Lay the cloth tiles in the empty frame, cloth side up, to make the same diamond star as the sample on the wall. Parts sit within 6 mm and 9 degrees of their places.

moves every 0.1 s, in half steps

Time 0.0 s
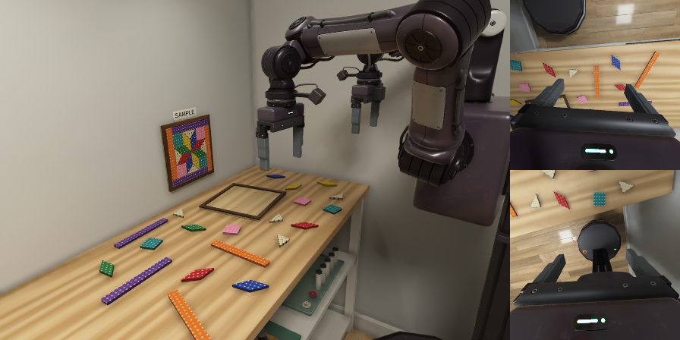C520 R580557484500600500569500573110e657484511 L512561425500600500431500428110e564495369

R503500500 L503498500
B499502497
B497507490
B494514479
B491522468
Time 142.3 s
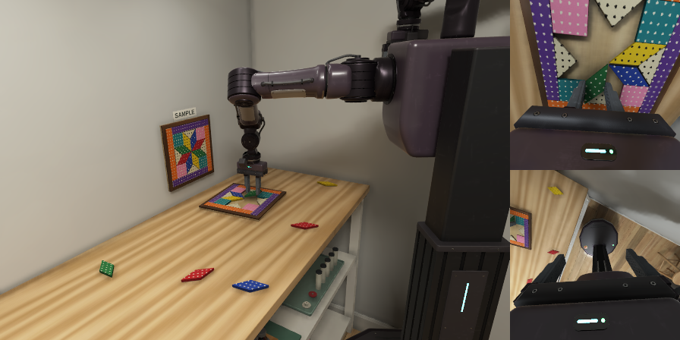C520 R620521519500600500600500492110e690448476 L494631541500600500411500546034e492522478

L504506499
L506502500500500500510
L504498502500500500505
L503498500
hold
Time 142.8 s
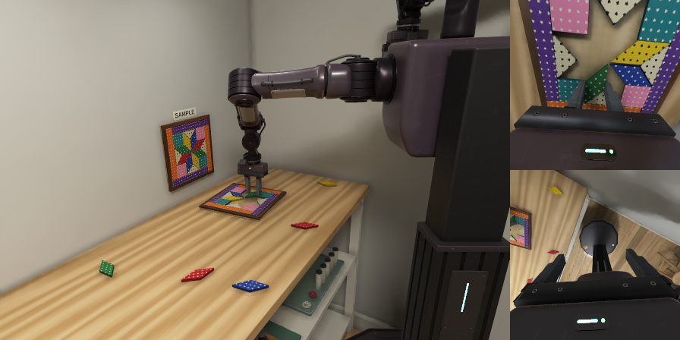C520 R620521519500600500600500492110e690448476 L494631542500600500411500546036e492522479

hold
hold
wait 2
L524488506500508500500
L549478513500520500506
L579476523500534500500
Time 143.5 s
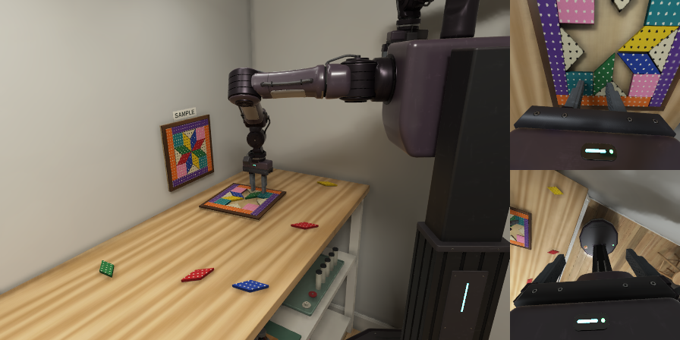C520 R620521519500600500600500492110e690448476 L501629544500600500417500555039e492522480

L603480531500546500500
L614486535500550500500e518496562
L614492535500550500500e523492571
L613496533500550500500
L613496533500550500500
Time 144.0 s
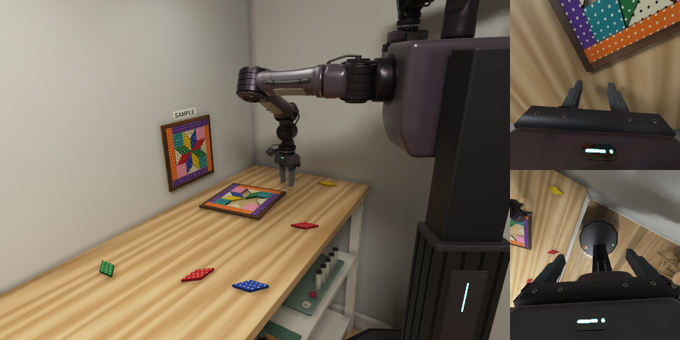C520 R620521519500600500600500492110e690448476 L532626554500600500451500587045e498522496

L614496535500550500500
L614500535500550500500
L613504533501550499500
L610508533501548499500e571502579
L599512530500544500500
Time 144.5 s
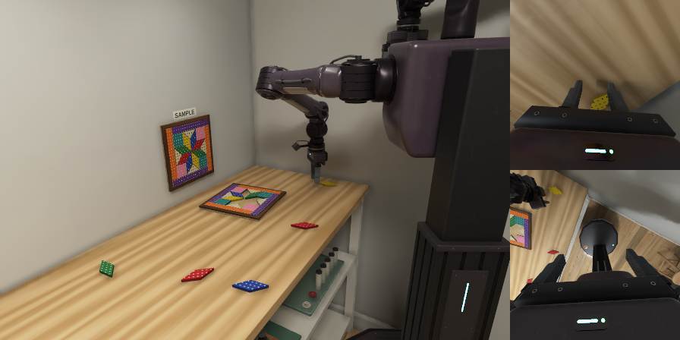C520 R620521519500600500600500492110e690449476 L562628564500600500496500600045e513523518

L584510524500536500500
L559508515501526499500
L535506509501516499500
L515502502
hold
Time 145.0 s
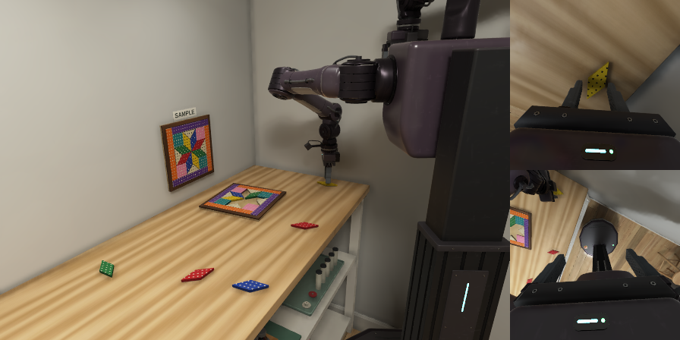C520 R620521519500600500600500492110e689449476 L574630567500600500514500599045e524524526

L501498499500500500500
hold
L501500499
L501506501
L500514503500498500500
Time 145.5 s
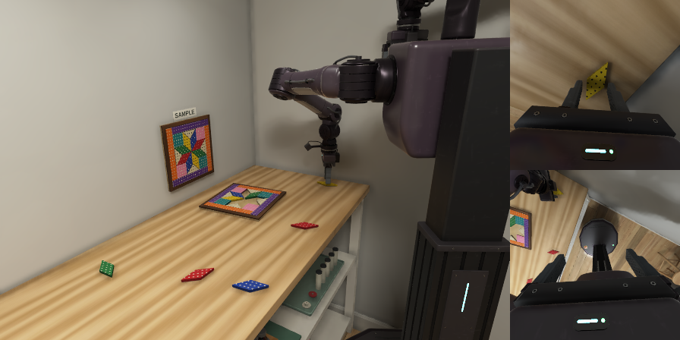C520 R620521519500600500600500492110e690449476 L574631568500600500514500599045e524525527

L501516501
L501514499
L501506499
hold
hold
L501498499501500501460
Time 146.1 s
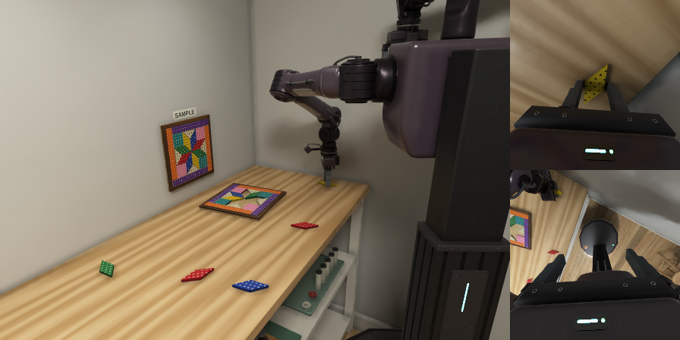C520 R620521519500600500600500492110e690449476 L574634568500600500513500599045e525526527

L501498499501500501460
L500498497500500500460
hold
hold
L501498499500500500466
